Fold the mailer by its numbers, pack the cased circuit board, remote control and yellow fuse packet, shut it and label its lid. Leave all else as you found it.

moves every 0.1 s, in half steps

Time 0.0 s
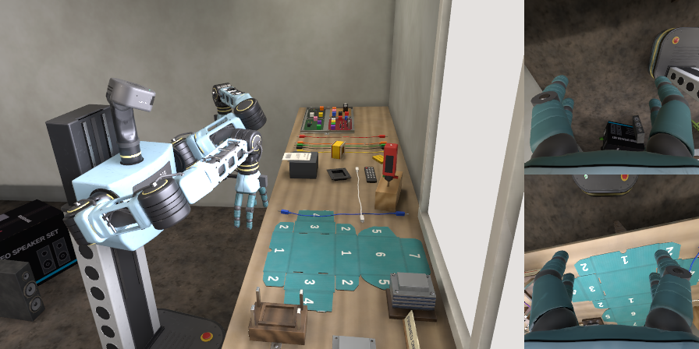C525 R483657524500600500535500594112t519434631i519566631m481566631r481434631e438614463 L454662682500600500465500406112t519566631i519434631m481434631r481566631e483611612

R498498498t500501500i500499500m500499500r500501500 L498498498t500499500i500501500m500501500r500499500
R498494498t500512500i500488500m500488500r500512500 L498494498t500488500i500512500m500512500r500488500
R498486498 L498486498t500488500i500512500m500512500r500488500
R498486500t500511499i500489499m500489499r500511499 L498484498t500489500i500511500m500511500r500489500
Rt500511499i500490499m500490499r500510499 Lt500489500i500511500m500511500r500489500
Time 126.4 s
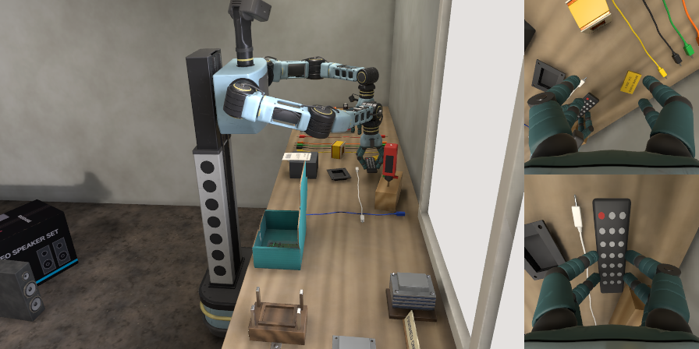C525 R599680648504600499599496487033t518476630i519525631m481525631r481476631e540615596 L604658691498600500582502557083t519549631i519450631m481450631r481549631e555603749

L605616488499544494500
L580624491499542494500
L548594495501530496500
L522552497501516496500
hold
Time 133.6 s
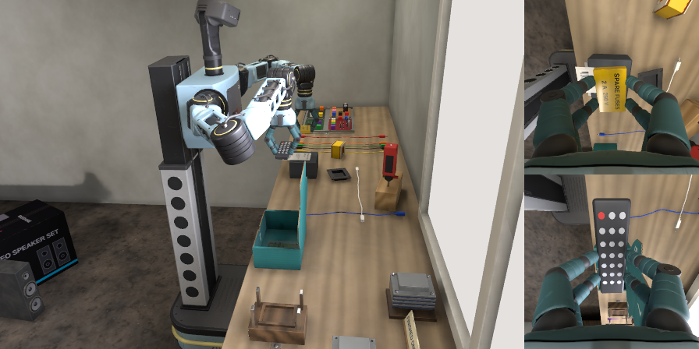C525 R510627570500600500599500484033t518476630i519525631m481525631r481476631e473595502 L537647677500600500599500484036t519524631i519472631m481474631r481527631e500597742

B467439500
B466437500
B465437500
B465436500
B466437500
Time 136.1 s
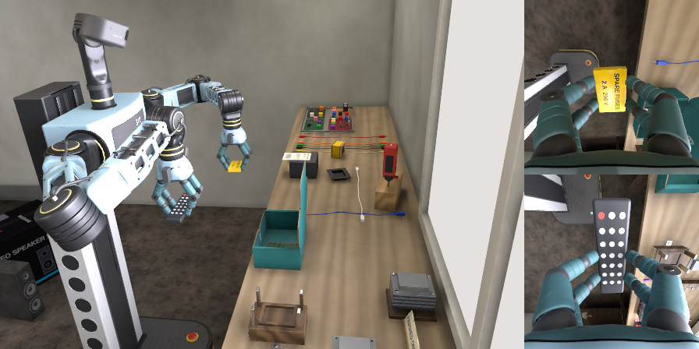C525 R442627483500600500599500483033t518476630i519525631m481525631r481476631e408595419 L469647590500600500599500484036t519524631i519472631m481474631r481527631e435597658

Ri499457475m499457474r499542475
Ri499457475m499457474r499542475
Ri499457475m499457474r499542475
Ri498457475m499457474r499542475
Ri498457475m499457474r498542475
R500500502i498457475m498457474r498542475 L500500502
R525516519i498457475m498457474r498542475 L536510513
R558538542500500498500i498457475m498457474r498542475 L582522527
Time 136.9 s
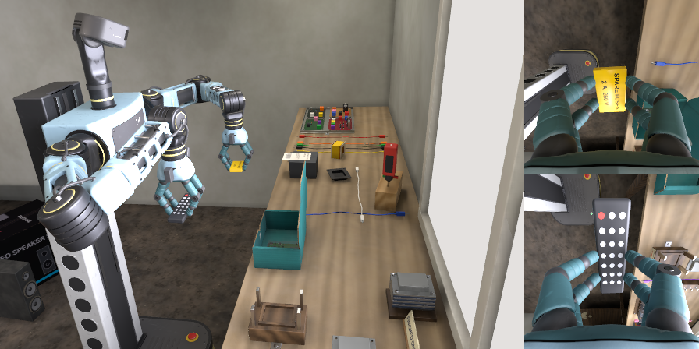C525 R444629485500600500599500483033t518476630i519525631m481525631r481476631e410596419 L472648591500600500599500484036t519524631i519472631m481474631r481527631e435597658

R589556562499500496500i498457475m498457474r498542475 L621534540
R605566572i498457475m498457474r498542475 L638538548
R607568576499500494500i498457475m498457474r498542475 L640540549
R603568577i498457475m498457474r498542475 L634538546
R603568575i498457475m498457474r498542475 L597528533
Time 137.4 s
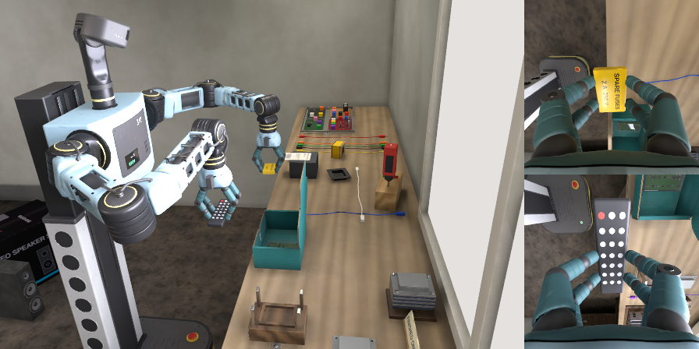C525 R466642500501600499599499483033t518476630i519525631m481525631r481476631e428602432 L500656600498600499599501484036t519524631i519472631m481474631r481527631e443600653

R605566574501500494500i498457475m498457474r498542475 L553516519
R607562576501502492500i498457475m498457474r498542475
R610556578i498457475m498457474r498542475e559512595
R612542580501500492500i498457475m498457474r498542475
R614532579499500492500i498457475m498457474r498542475
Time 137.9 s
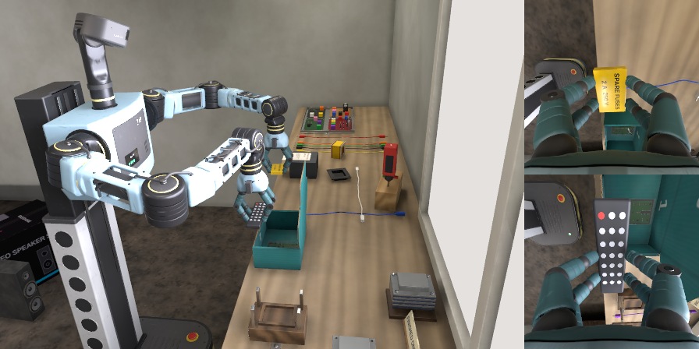C525 R489654516503600499598496483033t518476630i519525631m481525631r481476631e442606452 L505657602500600500599500484036t519524631i519472631m481474631r481527631e446601651

R600548569499500492500i498457475m498457474r498542475
R580578554t501527489i498457475m498457474r498542475
R549600534501500494500i498457475m498457474r498542475
R522608515501500494500i498457475m498457474r498542475
R506608503t500527489i498457475m498457474r498543474
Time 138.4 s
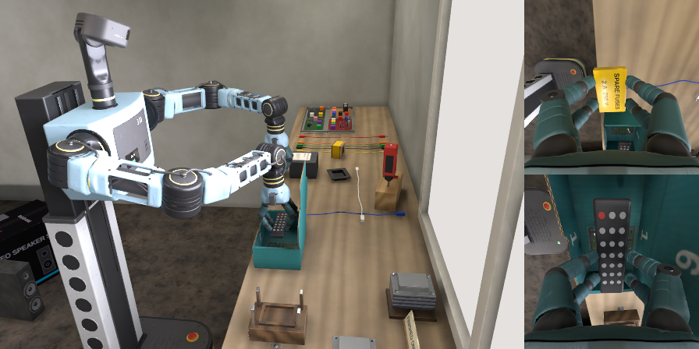C525 R503672525506600498598494483033t519476630i519525631m481525631r481476631e447611470 L505657602500600500599500484036t519524631i519472631m481474631r481527631e445601651

R500606500i498457475m498457474r498543474e490542517
R498586498i498457475m498457474r498543474
R498560498i498457475m498457474r498543474 L498498500
R498532498i498457475m498457474r498543474
Ri498457475m498457474r498543474
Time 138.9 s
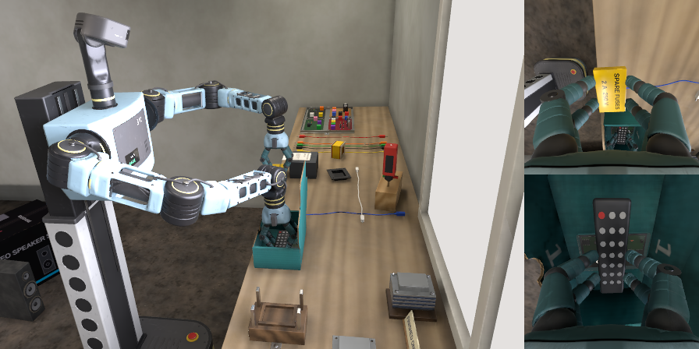C525 R503686525507600498598493483033t519476630i519525631m481525631r481476631e446618472 L505657602500600500599500484036t519524631i519472631m481474631r481527631e445601651

Ri498457475m498457474r498543474
Ri498457475m498457474r498543474
Ri498457475m498457474r498543474
Ri498457475m498457474r498543474
Ri498457475m499457474r498543474
Ri499457475m499457474r499543474
R497498496i499457475m499457474r499543474 L497498496
Ri499457475m499457474r499543474
R497498496i499457475m499457474r499543474 L497496496
Ri499457475m499457474r499543474
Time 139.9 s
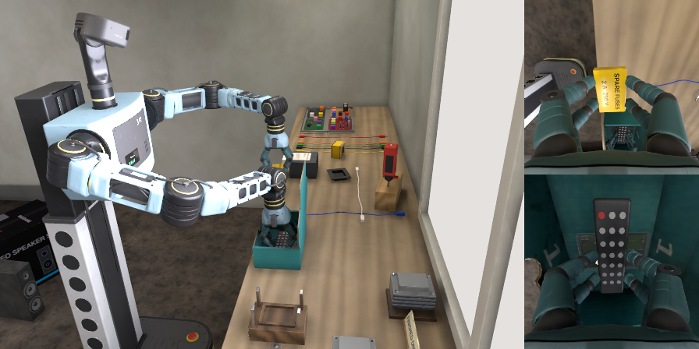C525 R503687525507600499598493483033t519476630i519525631m481525631r481476631e446618472 L505657602500600500599500484036t519524631i519472631m481474631r481527631e446601651

Ri499457475m499457474r499543474
Ri499457475m499457474r499543474 L498498498
Ri499457475m499457474r499543474
Rt500517495i499471489m499471488r499528488
Rt500503500i500495499m500495499r500505499
Rt500498500i500502500m500502500r500498500
Rt500497500i500504500m500504500r500497500
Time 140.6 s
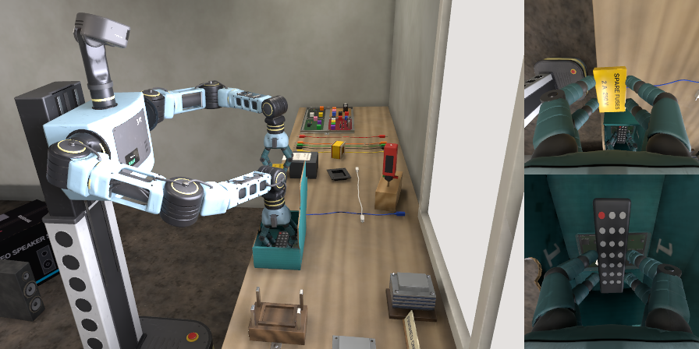C525 R503687525507600499598493483035t519475631i519526631m481526631r481474631e446618472 L505657602500600500599500484036t519524631i519472631m481474631r481527631e446601650

R498498498t500497500r500497500
Rt500498500
Rm500502500r500498500
Rt500498500i500501500r500498500
R498496498
R498494498t499499500
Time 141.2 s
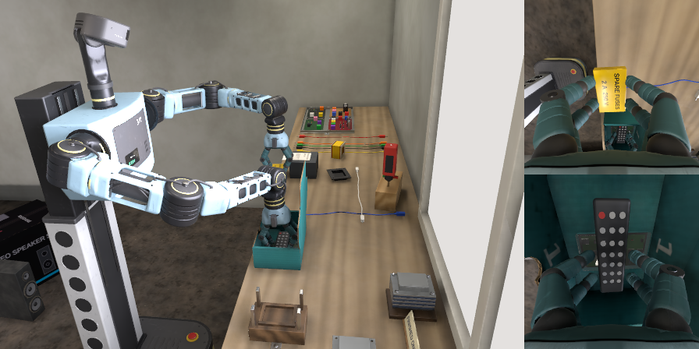C525 R503687525507600499598493483043t519470631i519530631m481530631r481470631e446618472 L505657602500600500599500484036t519524631i519472631m481474631r481527631e446601650

R498486498
R498468498
R498444498
R498410498
R495382491500490500500 L497494480
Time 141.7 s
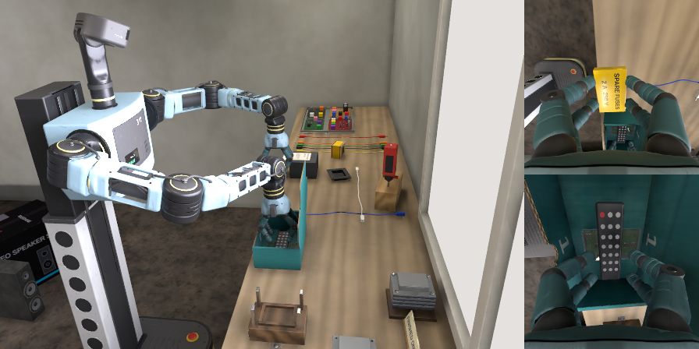C525 R503678525508600499598492483044t518470631i519530631m481530631r481470631e446615470 L505657602500600500599500484036t519524631i519472631m481474631r481527631e446601650

R486362470498468502500t500499500e506438459 L495486436e532496471
R476370441497444505500e495438434 L495480390e555498446
R462404402497430506500e477452406 L494482355e570500424
R450444370497424506500 L494490341
R441474351497422506500 L494496335
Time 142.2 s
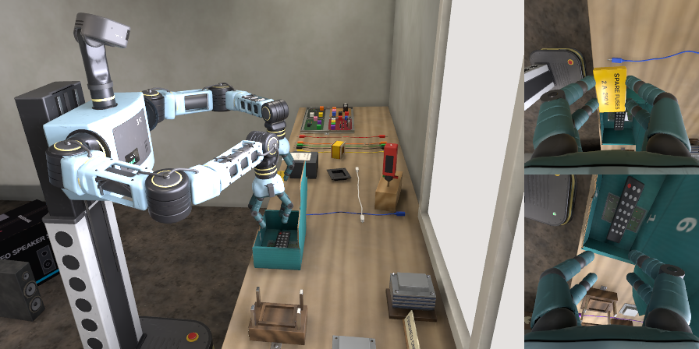C525 R497655508506600500597494524045t518469631i519530631m481530631r481470631e444604454 L505654577500600500599500484036t519524631i519472631m481474631r481527631e456601639

R438490341497422506500 L494498335500502498500
R436498339495422509500 L492498336
R437498339497422508500 L492498338e548498368
R437494339497422506500e400486407 L492502338
R444488360499418506500e411478425 L493518349
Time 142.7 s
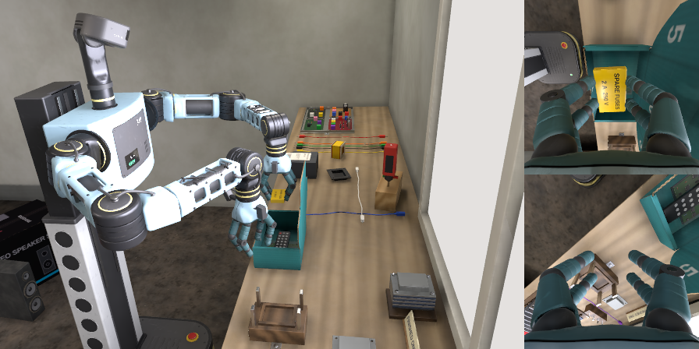C525 R485654475502600500569498573045t518469631i519530631m481530631r481470631e425603430 L504655543500600501599500483036t519524631i519472631m481474631r481527631e468602613

R466480414501410504500 L495558374
R490474469502400502500 L496592410
R507470507502394500500 L497604452
R513470520502392498500 L500600482
R513470522503392495500 L500594500
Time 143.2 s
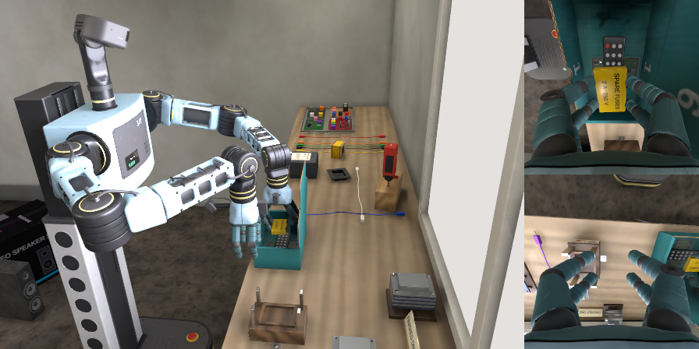C525 R483649469501600503510497599045t518469631i519530631m481530631r481470631e419600425 L503671527500600501599500483036t519524631i519472631m481474631r481527631e468609595

R511470521503392494500 L498584502
R511470521505392493500 L499562504
R511470521505394491500e518486512 L499540504
R511470523503394492500 L498520502
R509472521503406492500 L498508502
